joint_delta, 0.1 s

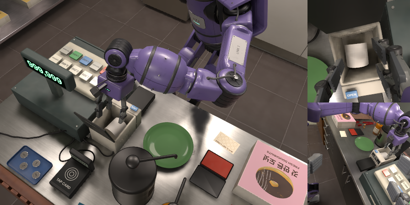R joints 55 75 52 142 -47 85 15, 291 -139 386, 34 81 -48, 93 -35 8, 128. L joints 105 57 -57 94 -103 99 70, 666 113 136, 22 6 -97, 22 -98 -1, 62. Torso joints 419. Camera 961 549 934, -44 -38 -81, -70 71 5

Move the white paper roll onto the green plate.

R500500500500500500500501 L504483491460519518469483
